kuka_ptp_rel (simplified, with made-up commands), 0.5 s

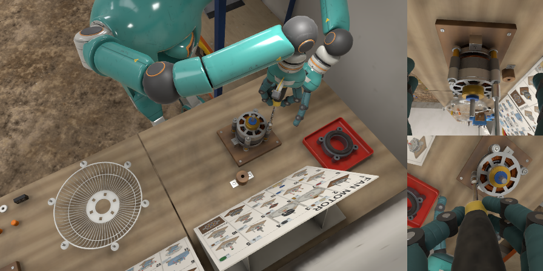R joints 133 31 -71 63 104 -104 -140, 544 31 249, 0 1 -100, -92 -39 0, 15, tips 0 -17 145, 12 15 146, -12 16 146. L joints 119 70 -90 92 -45 65 23, 527 108 134, -13 -56 -82, 97 -24 1, 126, tips 0 75 146, 12 -74 147, -12 -74 147. Torso joints 387. Base. Camera 762 -419 930, -36 30 -88, 68 73 -3

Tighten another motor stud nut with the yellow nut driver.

R: PTP_REL {A1 -0.24, A2 -0.03, A3 -0.02, A4 0.27, A5 -0.12, A6 0.23, A7 0.18}
R: GRIP(0.5)
